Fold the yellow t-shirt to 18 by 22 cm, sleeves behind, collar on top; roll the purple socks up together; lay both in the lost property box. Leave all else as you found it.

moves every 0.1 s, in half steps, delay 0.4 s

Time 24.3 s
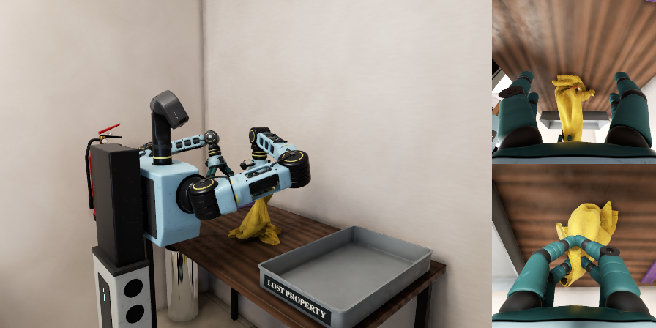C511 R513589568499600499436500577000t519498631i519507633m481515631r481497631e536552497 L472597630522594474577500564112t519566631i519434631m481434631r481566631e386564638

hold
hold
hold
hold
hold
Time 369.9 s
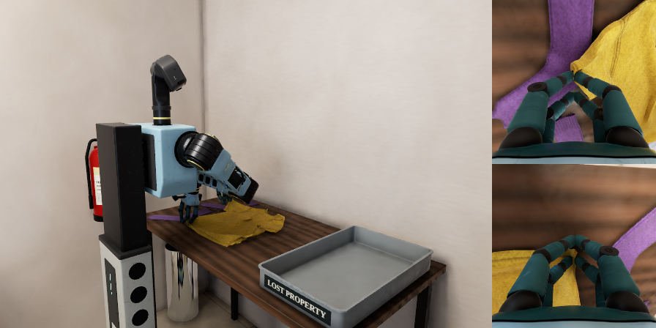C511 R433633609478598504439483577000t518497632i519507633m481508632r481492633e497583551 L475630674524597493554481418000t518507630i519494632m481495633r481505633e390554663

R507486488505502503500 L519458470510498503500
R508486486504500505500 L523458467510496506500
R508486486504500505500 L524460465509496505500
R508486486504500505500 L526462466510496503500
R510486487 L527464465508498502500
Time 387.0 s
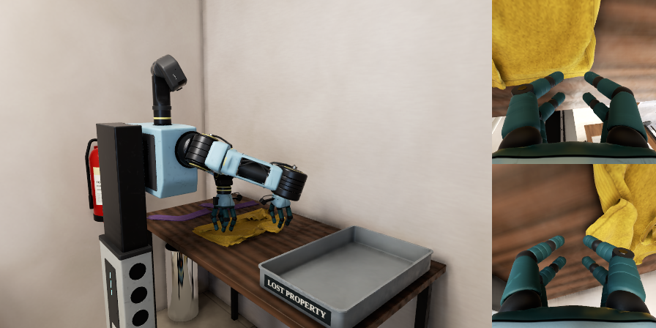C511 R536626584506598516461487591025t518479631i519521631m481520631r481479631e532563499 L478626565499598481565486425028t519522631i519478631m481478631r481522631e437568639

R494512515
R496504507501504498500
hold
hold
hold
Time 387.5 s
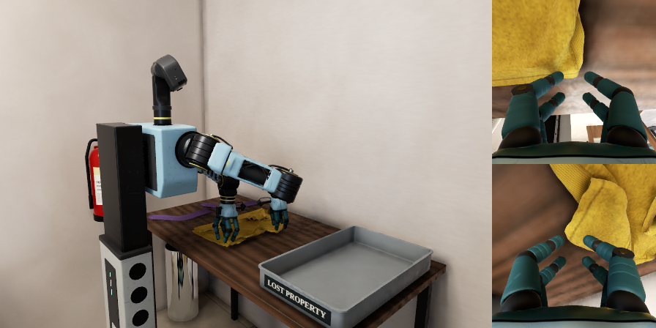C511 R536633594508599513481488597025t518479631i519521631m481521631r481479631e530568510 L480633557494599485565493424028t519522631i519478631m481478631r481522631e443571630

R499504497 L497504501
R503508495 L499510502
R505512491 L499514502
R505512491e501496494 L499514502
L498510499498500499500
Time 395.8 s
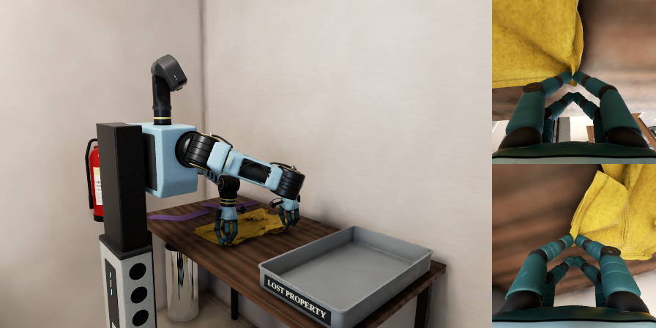C511 R547631591506598518455486588000t519493632i519508633m481507632r481496632e532565506 L480634556494599485565492424000t519505632i519490631m481494631r481504632e443572629

R509492500
L497498501
hold
hold
hold
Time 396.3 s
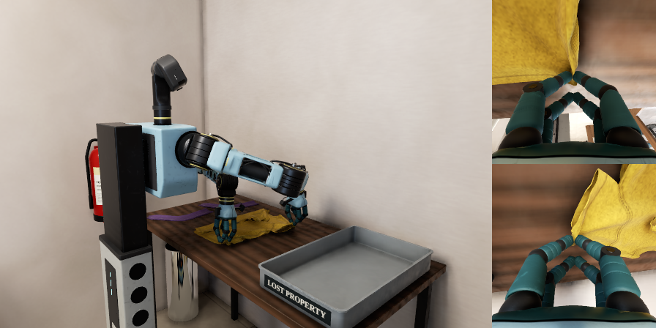C511 R554627590505598521436487576000t519493632i519508633m481507632r481496632e533562505 L480633556496599483565490424000t519505632i519490631m481494631r481504632e443571630

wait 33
R493490505 L496498500498500499500
R490482510499500497500 L496496500497498498500
R484470516498500495500 L495494502495498497500
R478460522497500494500 L492492502494498494500
R474456526498502492500 L491490504494498494500
R472458530498502492500 L490490506494498494500
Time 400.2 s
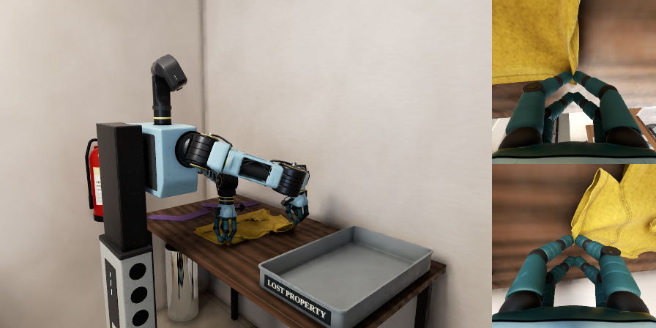C511 R554626591505598521435487575000t519493632i519508633m481507632r481496632e533562505 L480632556496598483565490424000t519505632i519490631m481494631r481504632e443571630

R471460532498502492500 L491490508494498494500
R469464535497500494500 L490490510
R468466537497500494500 L489488512495500497500
R467468539497500494500e499484543 L486488513495500497500
R464474539497502494500 L485490514495500497500
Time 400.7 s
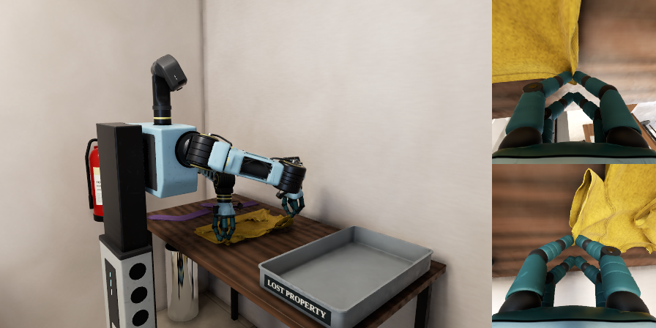C511 R550619595510598520435491576000t519493632i519508633m481507632r481496632e533560509 L478631556499598479565485426000t519505632i519490631m481494631r481504632e440571633

R464478539497502494500 L484492516496500495500
R463484541497502494500 L484494516
R463486541497502494500 L484494516497498498500
R462490543497502494500 L484496516495498497500
R462492543498502492500 L484496516495498497500
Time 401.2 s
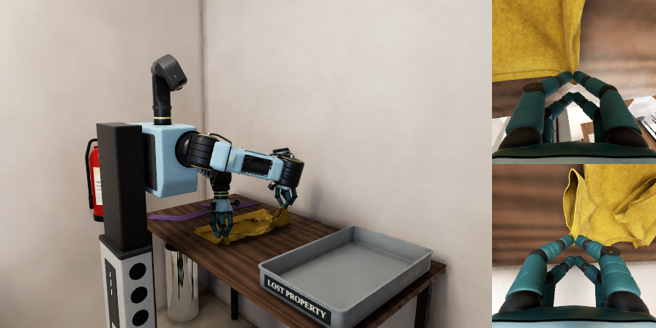C511 R544612603515597517435496576000t519493632i519508633m481507632r481496632e533557517 L476629558502597475565480427000t519505632i519490631m481494631r481504632e437571638

R462494543498502492500 L484498516496500495500
R459496544 L484498516496500495500
R462500543497500494500 L484500516495500497500
R462504543498502492500 L484502516495500497500
R463510541498502492500 L484504516495500497500
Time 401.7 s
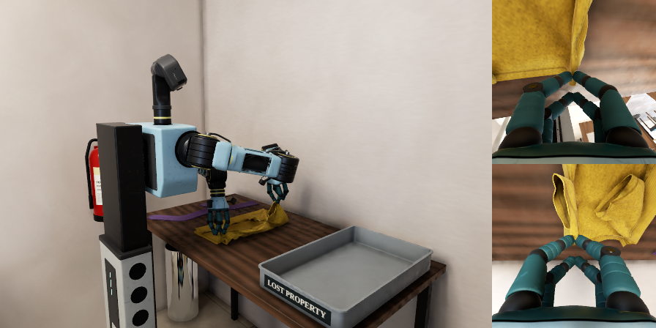C511 R536609612520597514437502577000t519493632i519508633m481507632r481496632e530556528 L473627562505596472565476428000t519505632i519490631m481494631r481504632e432571643

R463514541498502492500 L485506514496498495500
R464518539498502492500 L485508514496498495500
R465522538498502492500t500512495i500482491m500485493r500515492 L485508514496498495500
R466526536498502492500t500514494i500479490m500483492r500517491 L485510514495500497500
R466528536498502492500t500512495i500482491m500485493r500515492 L487510515495500497500
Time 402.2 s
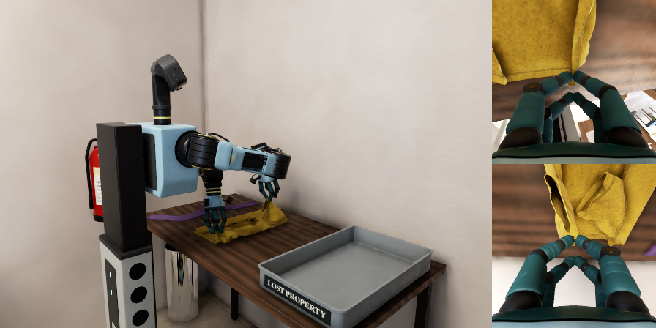C511 R528610622525596512438507578000t519493632i519508633m481507632r481496632e525556539 L470628566508595469565471429000t519505632i519490631m481494631r481504632e426571648

R468532532498502492500t500514494i500479490m500483492r500517491 L488514514494500494500
R472536530498502492500t500515493i500477488m500481490r500519489 L490514510494498494500
R474540526498502492500t500517492i500475486m500478488r500522487 L492516507494498494500
R478542522499502490500t500518490i500472484m500476486r500524485 L494516503494498494500
R485536514498502492500t500520490i500470483m500474485r500526484 L496514500
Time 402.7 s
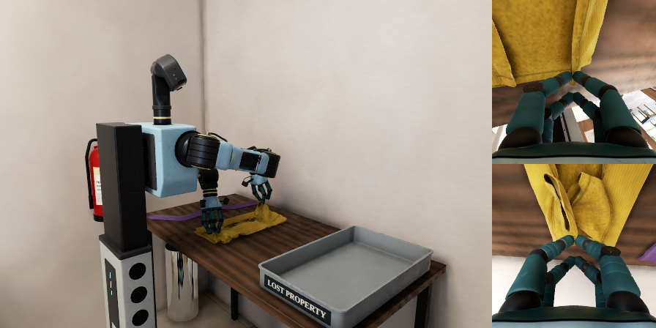C511 R521615630531595509440512579000t519493632i519508633m481507632r481496632e517558550 L467630569511593465564467431000t519505632i519490631m481494631r481504632e419571651

R489526507499502493500 L497510501496500495500
R495514502 L498506499
Rt500515493i500477488m500481490r500519489
R499500497t500511495i500483492m500487494r500513493
R499500497500500500500
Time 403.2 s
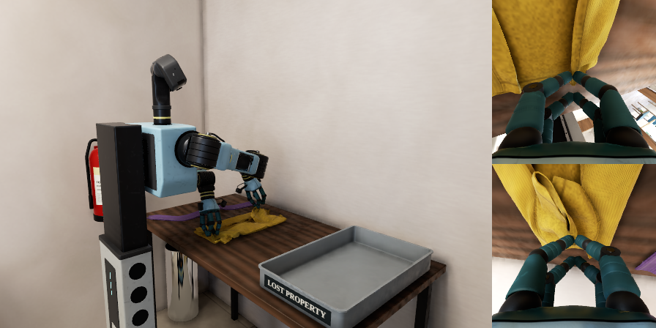C511 R516624636537593506442518579000t519493632i519508633m481506632r481496632e507561558 L466633571516591461563461433000t519506632i519490631m481494631r481504632e413572653

hold
hold
hold
hold
L502500497
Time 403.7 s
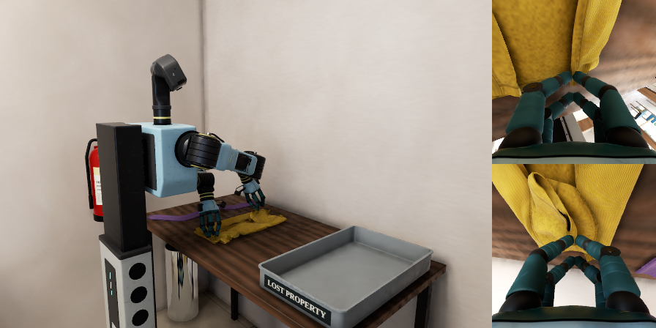C511 R515626637539592506443519580000t519493632i519508633m481507632r481496632e505562559 L466634571517590460563459434000t519506632i519490631m481494631r481504632e411573653

R500498496
L500500496
hold
hold
hold
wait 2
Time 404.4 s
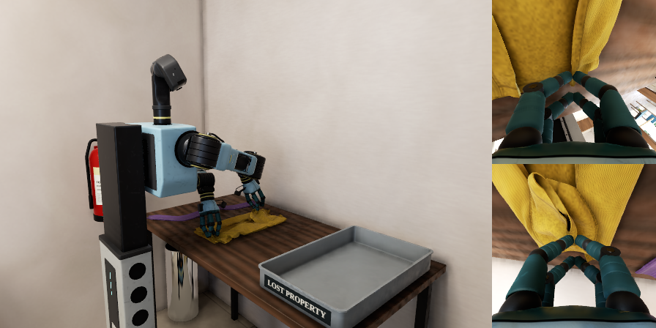C511 R515626637539592506443519580000t519493632i519508633m481507632r481496632e505562559 L466634571517590460563459434000t519506632i519490631m481494631r481504632e412573653

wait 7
R498498499 L498500499
R499500502 L496500502
R498502503 L493500505
R497502505501500498500 L489500507
R496504507 L488500509
R498504508 L488500509502500501500
R498504508501500498500 L490502510
R498504508 L490502510
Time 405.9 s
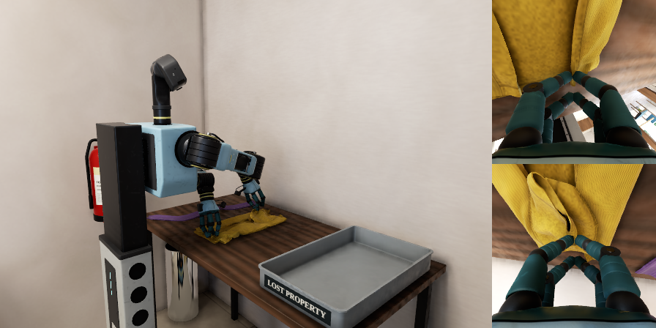C511 R515626637539592506443519580000t519493632i519508633m481507632r481496632e504562559 L465634571517590460563459434000t519505632i519490631m481494631r481504632e411573653

R497502505 L492500507
R498502503501500498500 L493500505
hold
hold
hold
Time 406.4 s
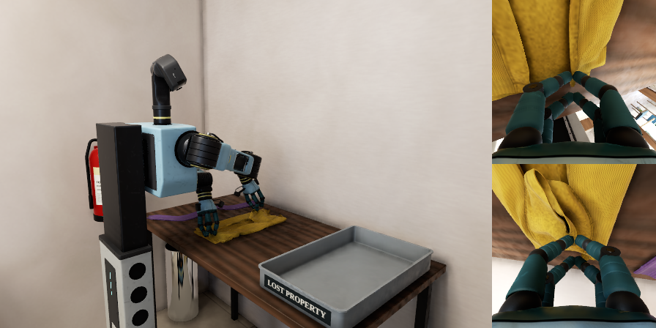C511 R515627639540592506443519580000t519493632i519508633m481507632r481496632e501562561 L463634574517590461563460434000t519505632i519490631m481494631r481504632e408572655

hold
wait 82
R498506496 L499502497
R498512496 L498502499
L497502498
hold
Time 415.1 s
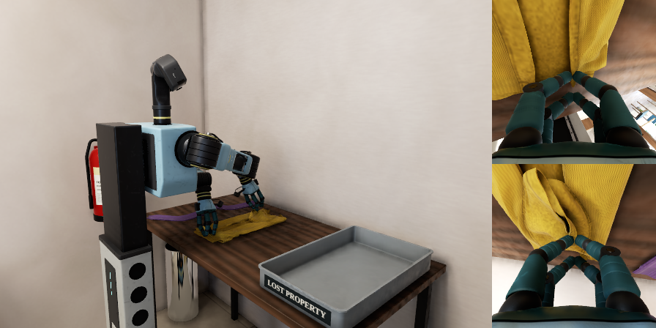C511 R515628640540591506443520580000t519493632i519508633m481507632r481496632e500562562 L462634575516590461563460434000t519505632i519490631m481494631r481504632e407572655

R498500496 L499500497
hold
hold
hold
Ri500483492m500487494 Lt500481490i500525487m500524486r500476485
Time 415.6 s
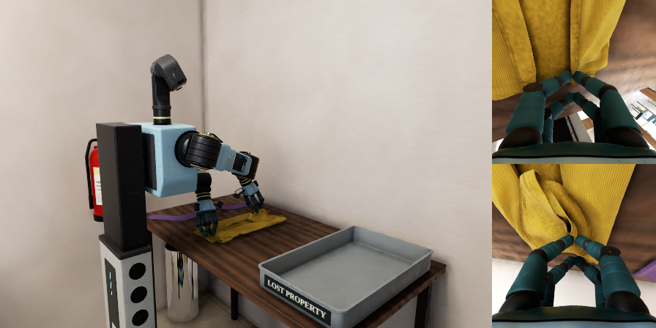C511 R514629640540591506443520580000t519493632i519508633m481507632r481496632e499563562 L462635575516590461563460434000t519505632i519490631m481494631r481504632e406572655

Rt500505497i500491495m500494496r500506496 Lt500490493i500517491m500514491r500485490
Rt500495498i500503497m500505498r500494498 Lt500504497i500502497m500498497r500503497
Rt500489499i500510498m500512499r500486499 Lt500513499i500492500m500488500r500514500
Rt500487500i500511499 Lt500514500i500489501m500488501
Rt500491500 Lm500489501r500512501
Rr500495500 Lt500504500i500495500r500506500
hold
Lt500499500m500499500
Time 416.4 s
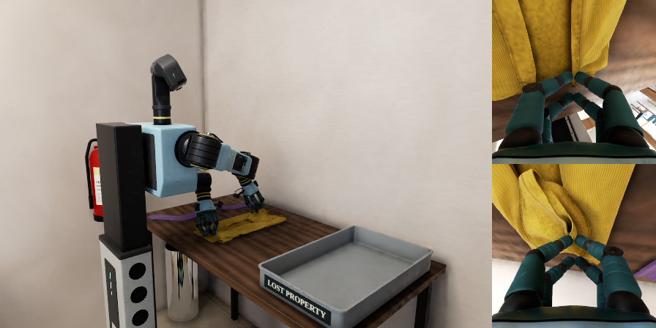C511 R514629640540591506443520580004t519489631i519510631m481510631r481491631e499563562 L462635575516590461563460434003t519509630i519490630m481492630r481507630e406572655

Rt500501500
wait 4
R497498501502498501500 L497500501
R493498505503498502500 L493500505501500503500
R487496511504498505500 L487500511504502505500
R482494515504498505500 L484498516506502506500
R485492514506496506500 L482498520509500505500
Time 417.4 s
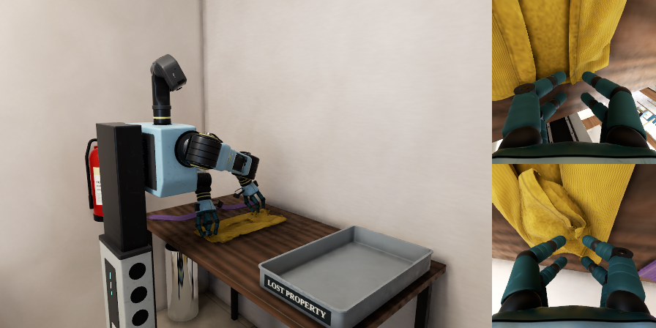C511 R514629640540591506443520580022t519481631i519520631m481519631r481481631e499563562 L462635575516590461563460434022t519519631i519481631m481481631r481519631e406572655

R487488511506494506500 L482496520509498505500
R493484505508492507500e521492491 L485492519508496507500
R496480500506492506500e525490489 L487486518509494508500
R498478496506492506500e527490488 L488480516509494508500
R498474496503492506500 L489476515509494505500
